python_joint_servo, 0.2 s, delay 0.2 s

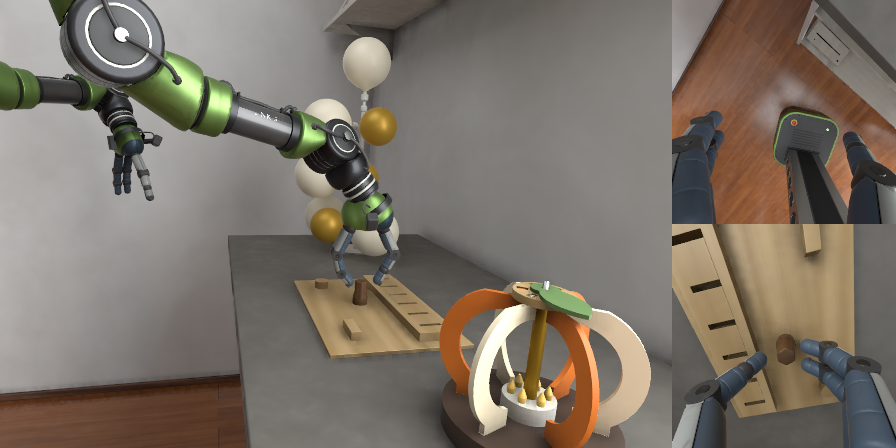R joints 3 11 66 -26 -44 -138, 572 -282 856, 0 1 -100, -85 53 0, 36, tips 0 -27 145, 12 26 146, -12 26 146. L joints 30 -18 110 41 -102 71, 346 282 946, 11 -1 -99, 14 -99 2, 126, tips 0 75 145, 12 -74 147, -12 -74 147. Torso joints 814. Camera 44 -842 1098, 62 76 -19, 78 -63 5
right.servo_j([0.059, 0.186, 1.156, -0.453, -0.760, -2.405])
right.gripper.move(0.036)
right.move_thumb(0.000, -0.027, 0.145)
right.move_index(0.012, 0.026, 0.146)
right.move_middle(-0.012, 0.026, 0.146)
left.servo_j([0.523, -0.308, 1.927, 0.718, -1.781, 1.248])
left.gripper.move(0.126)
left.move_thumb(0.000, 0.075, 0.145)
left.move_index(0.012, -0.074, 0.147)
left.move_middle(-0.012, -0.074, 0.147)
torso.move(0.814)

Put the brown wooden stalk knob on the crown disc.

right.servo_j([0.058, 0.200, 1.101, -0.472, -0.724, -2.382])
